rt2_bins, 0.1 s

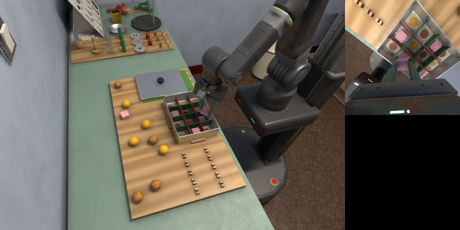R 410 31 108, 0 0 -100, 73 -69 0, 32. Base. Camera 721 536 749, -21 -61 -77, -96 28 3

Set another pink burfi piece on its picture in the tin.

0 128 128 126 128 128 128 184 128 128 128
